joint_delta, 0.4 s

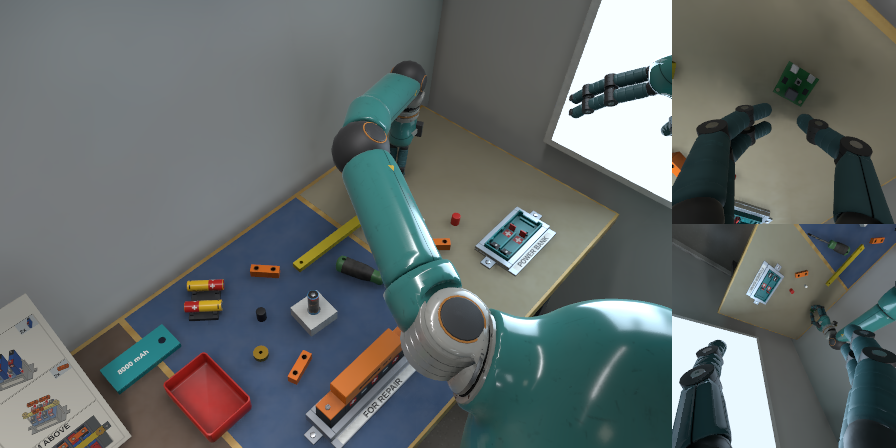R joints 157 56 -57 102 116 -102 5, 363 -11 1237, 40 26 -88, -2 96 27, 126, tips 0 -75 146, 12 74 147, -12 74 147. L joints 124 56 -108 57 -63 77 9, 659 278 841, -1 0 -100, 98 -22 -1, 28, tips 0 23 146, 12 -22 147, -12 -22 147. Torso joints 367. Base. Camera -329 355 1766, 66 4 -75, 7 -100 0

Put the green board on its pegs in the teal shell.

L490486505447505515469500t500500500i500500500m500500500 B500500500
